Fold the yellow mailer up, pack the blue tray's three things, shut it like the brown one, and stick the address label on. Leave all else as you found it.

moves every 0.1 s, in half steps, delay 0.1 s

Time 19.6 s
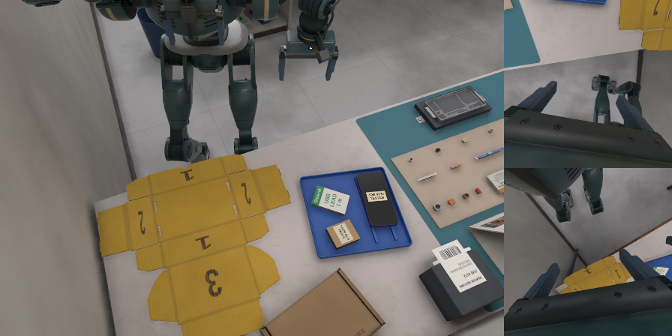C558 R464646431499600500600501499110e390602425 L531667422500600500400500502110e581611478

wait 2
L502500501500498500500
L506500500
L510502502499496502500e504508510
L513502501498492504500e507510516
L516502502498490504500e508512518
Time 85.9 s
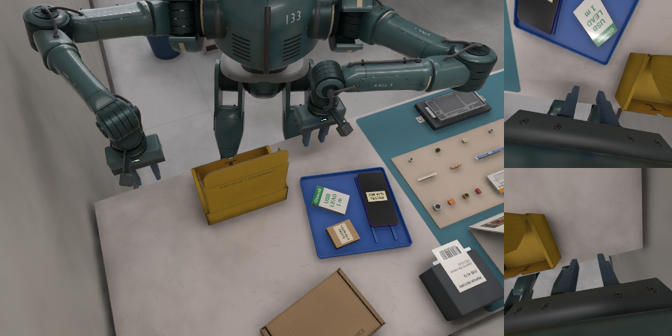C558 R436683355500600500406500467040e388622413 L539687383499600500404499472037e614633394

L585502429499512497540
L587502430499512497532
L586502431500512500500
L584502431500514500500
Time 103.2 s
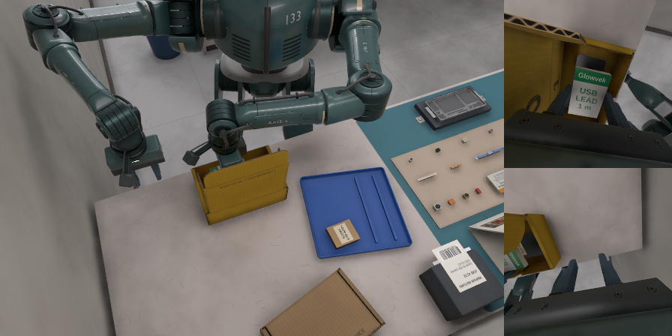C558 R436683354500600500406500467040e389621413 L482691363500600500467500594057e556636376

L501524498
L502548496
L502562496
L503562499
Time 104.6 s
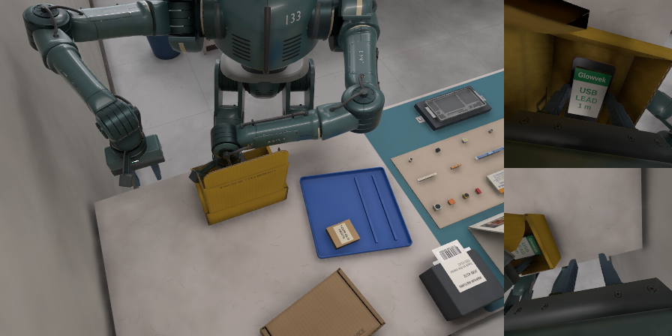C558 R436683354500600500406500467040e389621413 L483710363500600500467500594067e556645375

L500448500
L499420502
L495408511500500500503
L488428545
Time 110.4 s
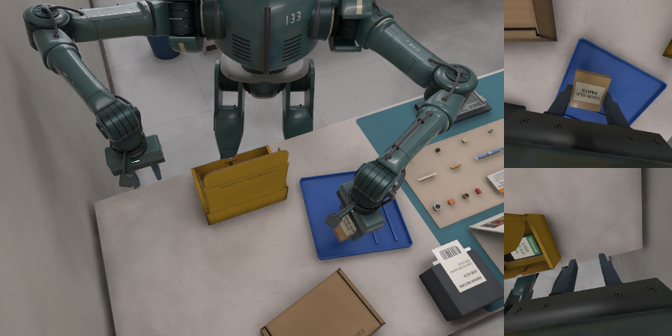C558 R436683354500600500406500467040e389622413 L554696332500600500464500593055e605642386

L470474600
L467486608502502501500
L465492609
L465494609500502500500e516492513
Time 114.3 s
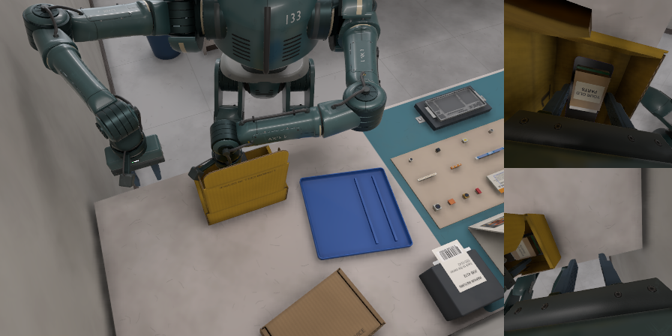C558 R436683354500600500406500467040e389621413 L483706363500600500467499594065e556643375

L498418506500500500460
L497400507500500500460
L498390506500500500460
L499390502500500500460e492440510
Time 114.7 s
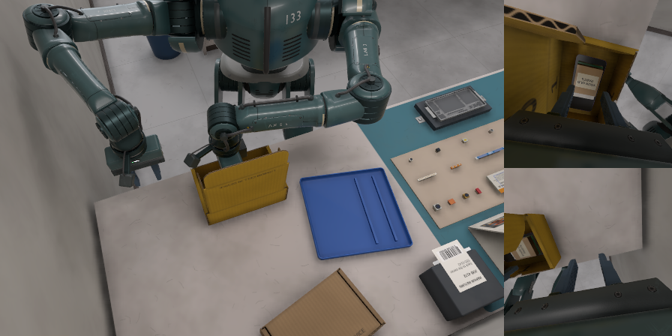C558 R436683354500600500406500467040e389621413 L482691364500600500467500594044e557636376

L501390498500500500465e495438513
L504390491
L506392479
L511396468
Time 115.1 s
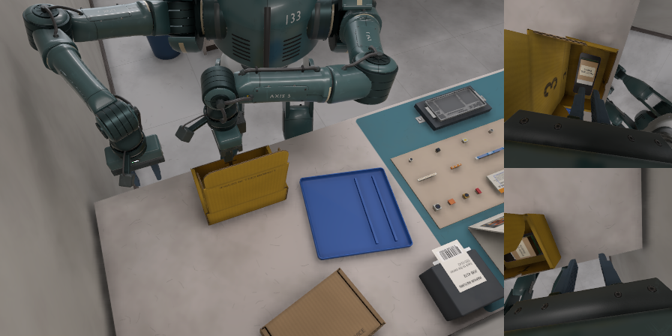C558 R436683354500600500406500467040e389621413 L483668363499600500467500594008e556624378

L515400458
L518412449501500498500e477448525
L525444433e476458523
L529478423e478484511
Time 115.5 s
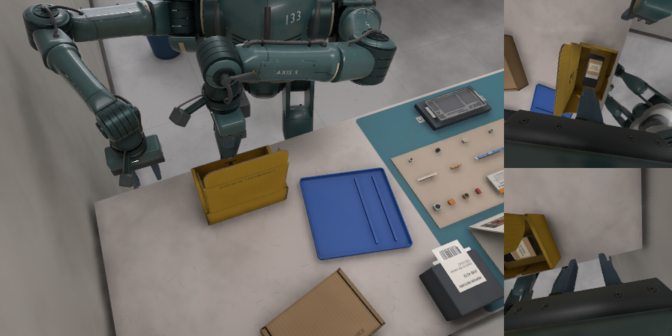C558 R436683354500600500406500467040e389621413 L486645353500600501468499595000e550612383

L521498442
L510502470
hold
hold
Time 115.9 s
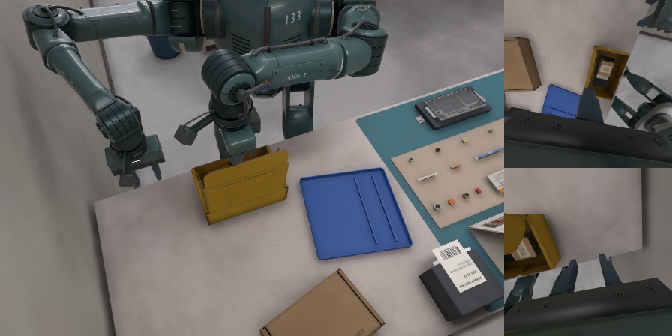C558 R436683354500600500406500467040e389621413 L490644343500600501468499595000e548612384

hold
hold
L499516502
L497530507498498499500
L495528513496498498500
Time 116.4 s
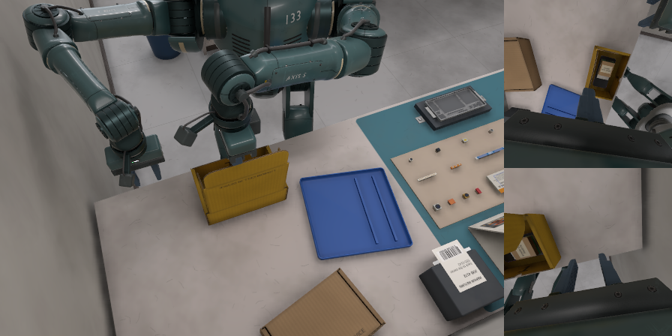C558 R436683354500600500406500467040e389621413 L489646344500600500467500595000e550614383

L493514517493500497500
L492514525489500495500
L490518530487500495500
L489528532491500496500
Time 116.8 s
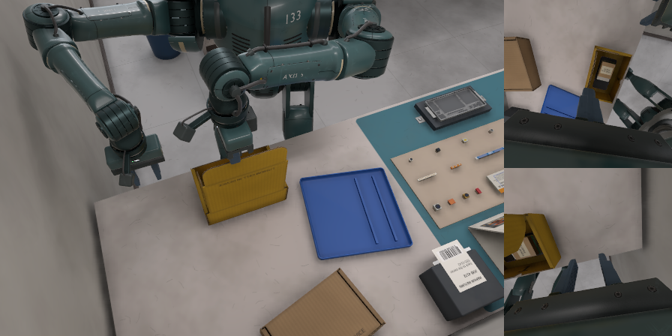C558 R436683355500600500406500467040e389621413 L488648347501600494467506594000e552613383

L489538532
L487556532512500503500e508522490
L488576530524500505500
L492582520519500506500
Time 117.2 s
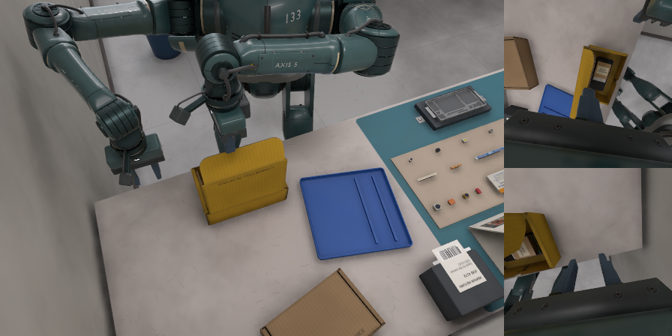C558 R436683355500600500406500467040e389622413 L485654355501600494467506594000e554616381

L497578512
L502570494
L507554483500500500540
L500500500500500500540
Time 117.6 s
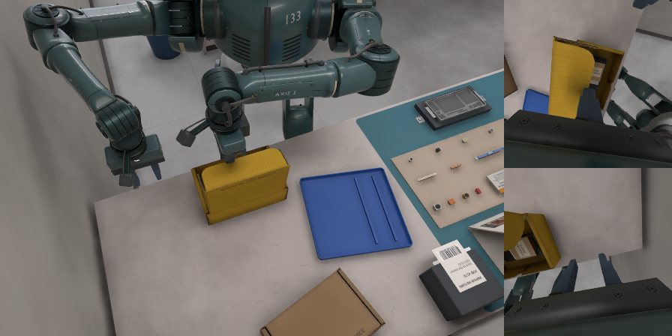C558 R436683354500600500406500467040e389622413 L485667357500600500467500594000e556622379

L492442520500500500540e491464511
L497410507500500500540e486450518
L508418475500500500537
L522450440
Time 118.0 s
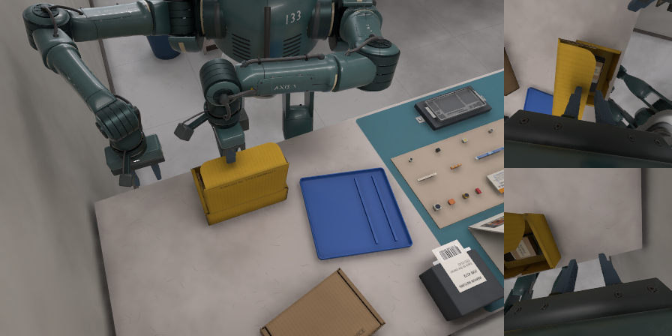C558 R436683355500600500406500467040e389622413 L485657357500600500467500594032e554616381

L528482425
L523500444
L509502471
hold
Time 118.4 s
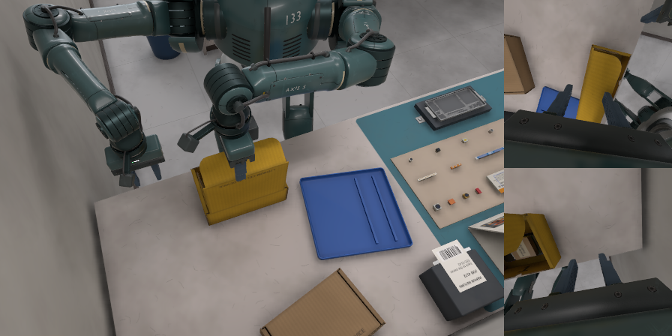C558 R436683354500600500406500467040e389621413 L489653346499600501467499594056e553617381

L501500498
hold
hold
L499514502
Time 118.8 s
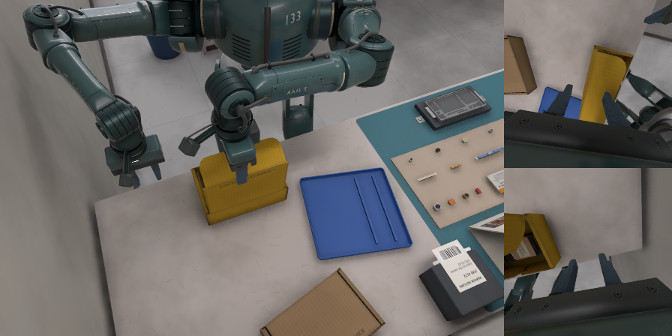C558 R436683354500600500406500467040e389621413 L489653344499600500467500594056e552617381

L498530506
L496546509
L494552515501500498488e511516494
L492552519
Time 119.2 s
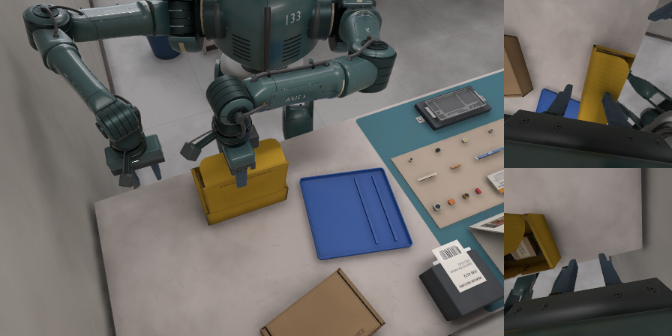C558 R436683354500600500406500467040e389621413 L489660346499600500467500594056e554619380

L491546522498500499500
L488538530492500499500
L484532539484500496500
L481530546481500492500
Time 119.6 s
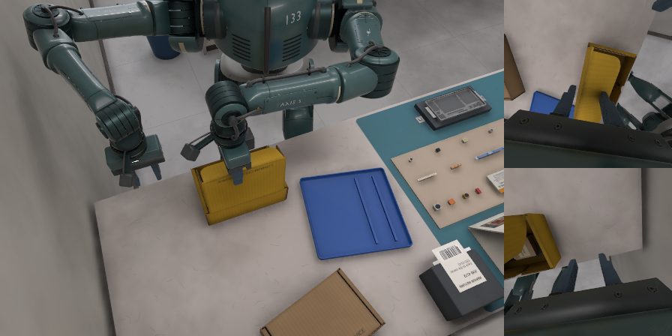C558 R436683354500600500406500467040e389621413 L487668352501600497467503594044e556622379

L482532549478500491496
L482534544476500490500
L483536541475500492500
L489528528483500495500
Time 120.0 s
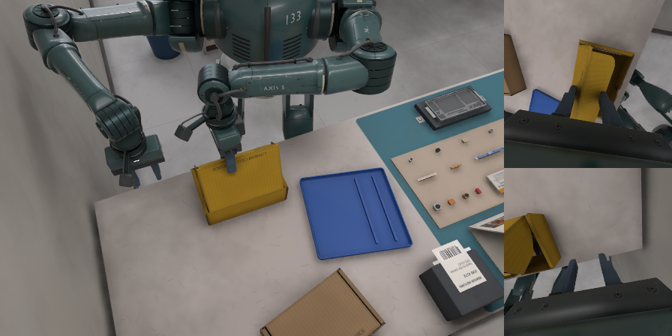C558 R436683354500600500406500467040e389621413 L483674361507598480467521592041e555620379

L495516513491500496500e491490505
hold
hold
hold
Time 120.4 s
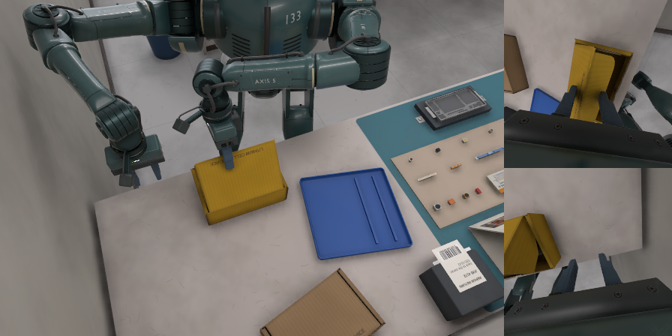C558 R436683354500600500406500467040e389621413 L482677364509596474467528590041e552618380

L494528515485502494500
L490554530470502488500
L488570534463500485500
L491568522468500489500
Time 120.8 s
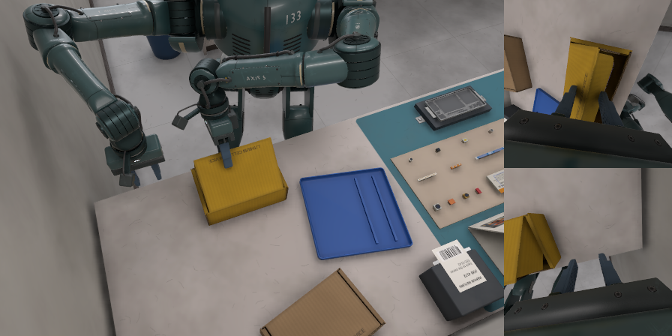C558 R436683355500600500406500467040e389621413 L481684368514591461470542586041e548618381

L493550517493500497500
L493530517521500506525
L494522521536500512500
L493526523537500515500
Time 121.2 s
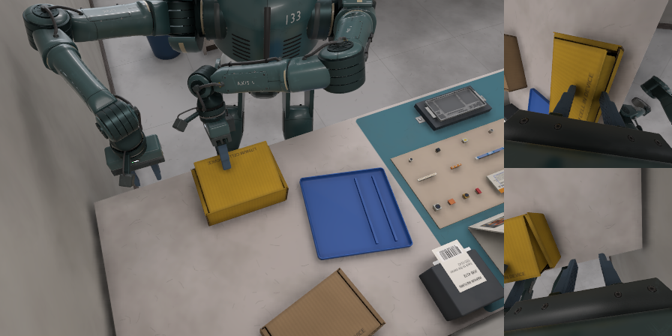C558 R436683354500600500406500467040e389621413 L479692372514591461470542586049e542622382

L493530517530500510500e525528486
L496532509523500507500
L498524506513500505500
L498512504
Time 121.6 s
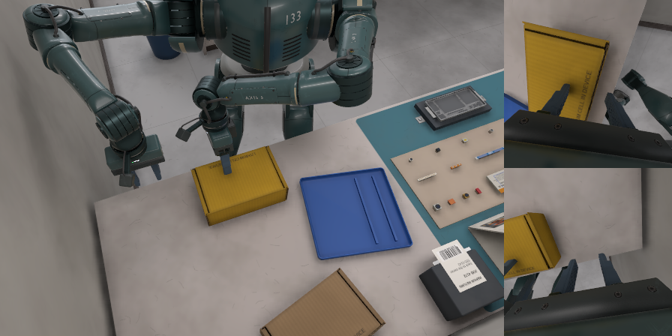C558 R436683354500600500406500467040e389621413 L478699376507598480467521592066e547629378

L499502502502500501500
hold
hold
L500476500
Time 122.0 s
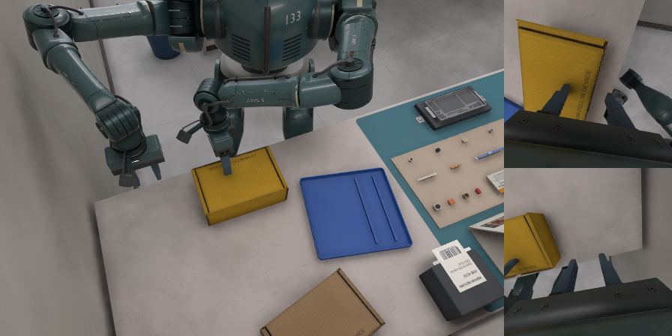C558 R436683354500600500406500467040e389621413 L478699376507598480467521592066e547629378

L500450500
L500430500
L505428498501496503470
L534452486507478516500
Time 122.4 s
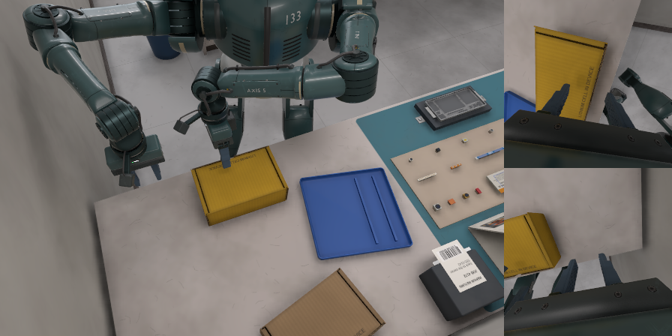C558 R436683354500600500406500467040e389621413 L478686376506598481466520592066e549624379

L566482475514458529500e613504488
L586498470519446538500
L586498470519444538500
L584498469517446537500
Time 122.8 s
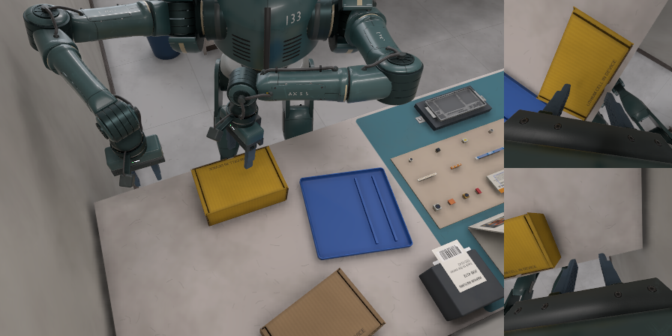C558 R436683354500600500406500467040e389622413 L494684370487599491434498575054e576627378

L583498467517446537500
L583498465519446538500
L585498466519444538500e622534556
L585496466517444537500
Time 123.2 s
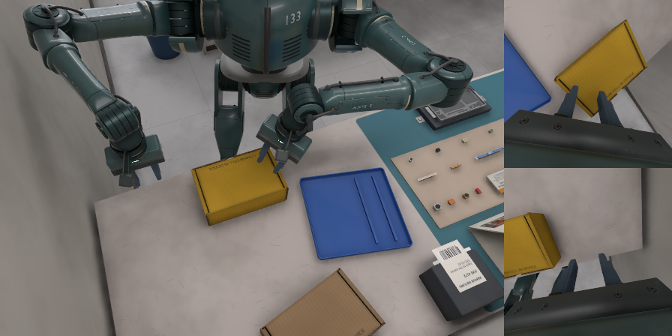C558 R436683354500600500406500467040e389622413 L509683364466594494416472547036e597634383

L583494465517446537500
L584496463519446538500
L587496462517446537500
L589494461518444535500
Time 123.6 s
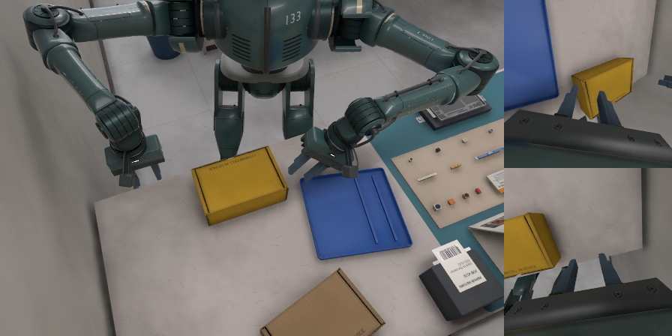C558 R436683354500600500406500467040e389622413 L526682356444582488417445507036e620641398

L587494460514444534500
L589498456509440525500
L592500455505436515500
L593502456502432505500e528490554
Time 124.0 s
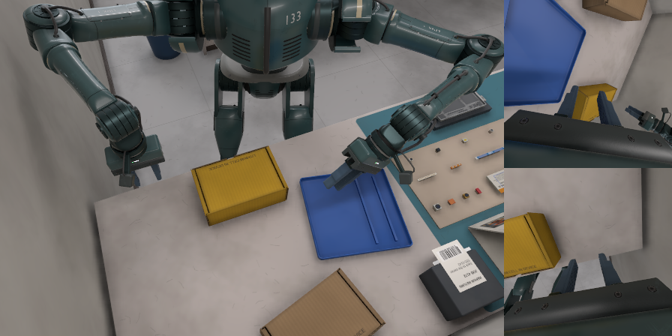C558 R436683354500600500406500467040e389622413 L545681347437571469436430469036e632646415

L593504456500432500500e521488545
L595504457498430499500
L597506457500430500500
L597504457500430500500
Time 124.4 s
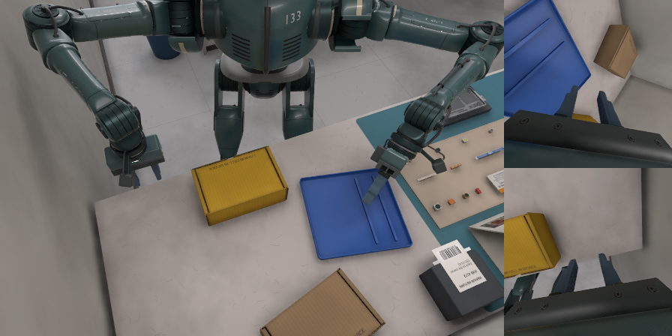C558 R436683354500600500406500467040e389621413 L565682338459570442459429442036e637644425

L596502459500430500500
L598502462500430500500
L599504463500430500500
L599506464500430500500e491498475
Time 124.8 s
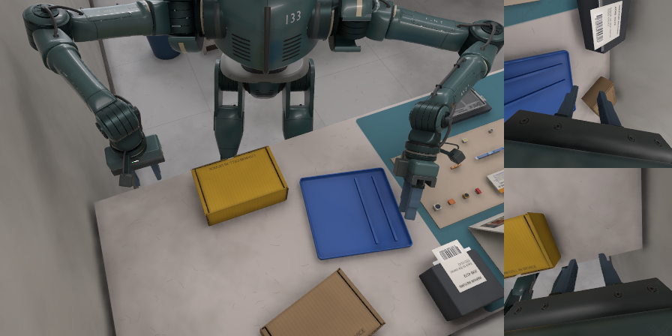C558 R436683354500600500406500467040e389621413 L588683328496571430497429429036e637645426

L593510469500434500500e489498469
L572532477499448497500e489504474
L546558487499466497500
L524550495500482500500
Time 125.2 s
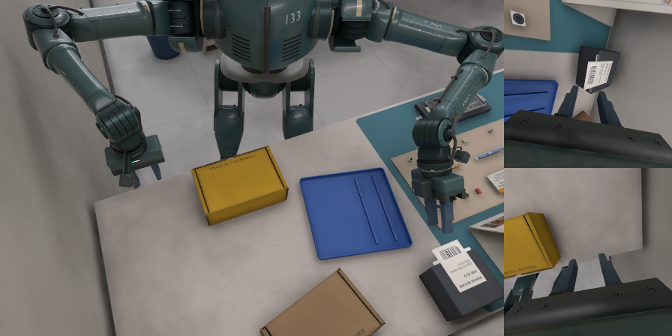C558 R436683354500600500406500467040e389621413 L602688323521571433521429433036e635645421

L510524497
hold
L500502500
hold
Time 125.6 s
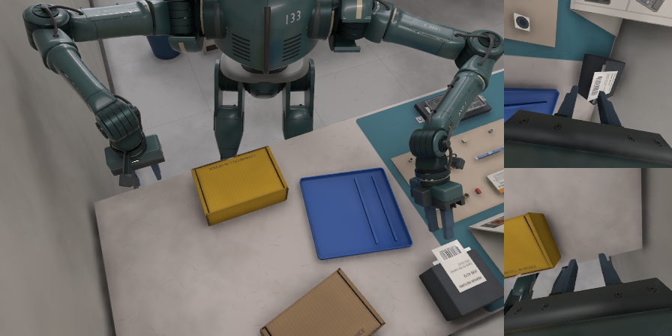C558 R436683354500600500406500467040e389621413 L605692323525571434525429434036e635647420

hold
L505510478
L511520457
L512518455
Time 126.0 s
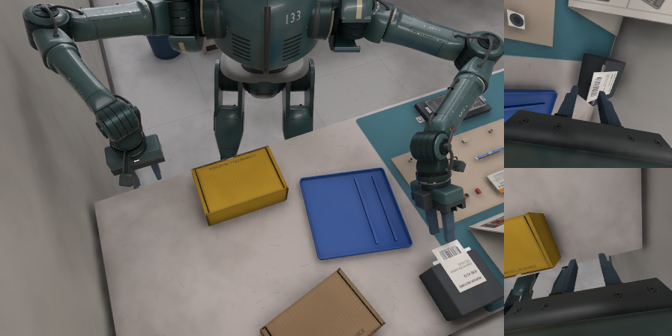C558 R436683354500600500406500467040e389621413 L605694320525571434525429434036e634647419

L509506471500500500464
L504494484
L504490491
L503488493
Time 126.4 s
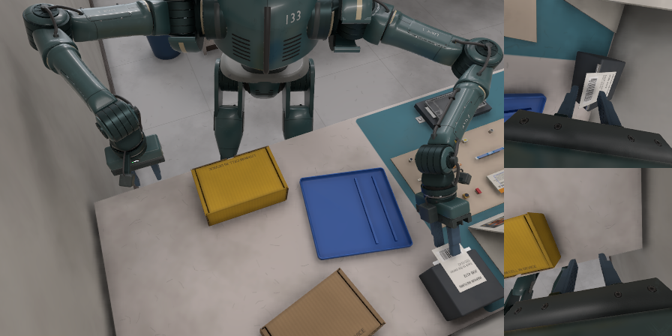C558 R436683354500600500406500467040e389621413 L607695314524571434525430434036e632648415

L502488496
L499490497
hold
L502498494
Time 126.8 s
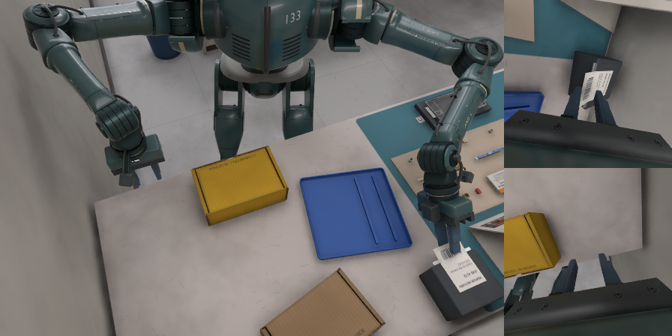C558 R436683355500600500406500467040e389621413 L607692314525571434525430433015e632647414

hold
hold
hold
hold
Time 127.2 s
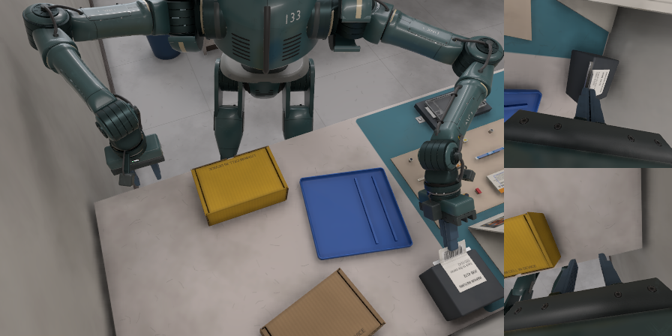C558 R436683355500600500406500467040e389621413 L607691314525570433525429434000e632647415

hold
L504504491
L505490487
L508474481
L506458479e494482487
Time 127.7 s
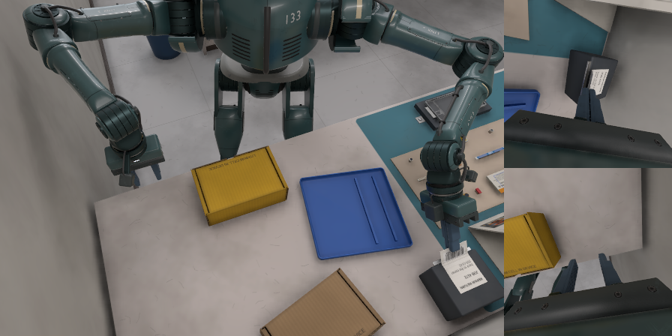C558 R436683354500600500406500467040e389621413 L608689312525571434525430434000e632647414

L506446481e494480489
L503440486e493476491
L478438506500508500500e501480503
L445440529500520500500
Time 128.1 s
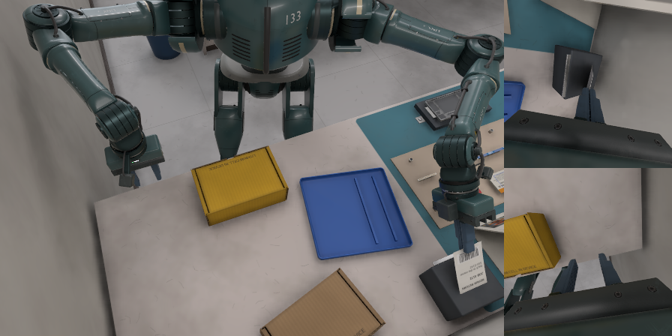C558 R436683354500600500406500467040e389621413 L608678309524571434525430434000e630643412

L410460535500534500500
L389484528500544500500
L378500524500548500500
L376500523500550500500e494498489
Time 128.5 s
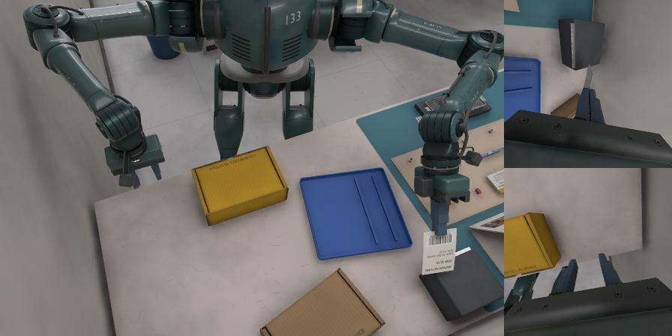C558 R436683354500600500406500467040e389622413 L589671316506571430507429430000e631641414

L377500526500550500500e488490482
L377498526500550500500
L377500528502550501500
L377498528501550503500
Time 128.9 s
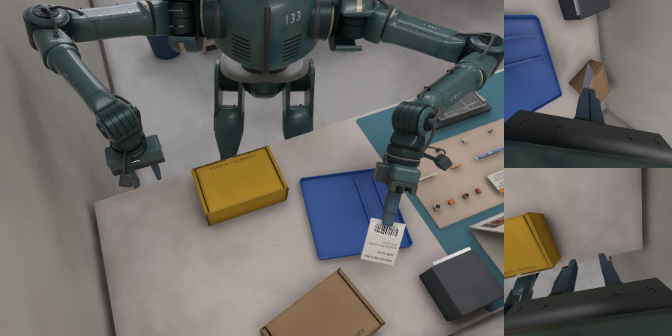C558 R436683354500600500406500467040e389622413 L563671322481571432481429432000e629640410

L378498530499550502500
L380500531500550500500e470496462
L380498531500550500500e462492456
L380498531500550500500
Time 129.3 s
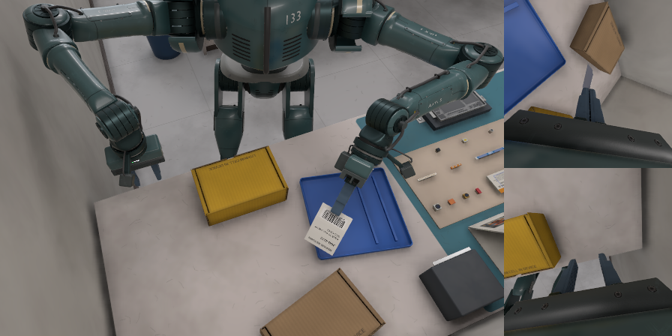C558 R436683354500600500406500467040e389621413 L538671328458571443458429443000e623641402

L380500531500550500500
L381500534500548500500
L383500539502548501500
L388502547502544501500e438504455
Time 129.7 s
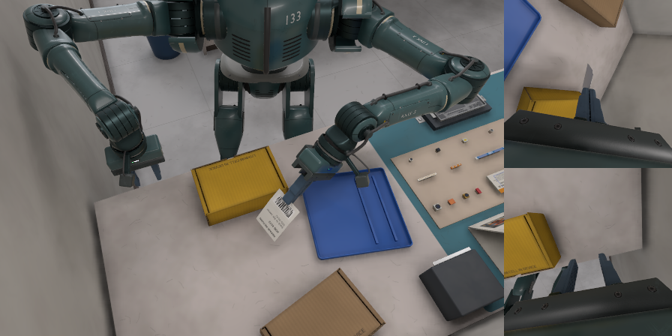C558 R436683354500600500406500467040e389622413 L512671335441571461441430461000e613641392

L405506565499534502500e456496471
L423510583499524502500e471498482
L445514594500514500500e479498489
L459510591
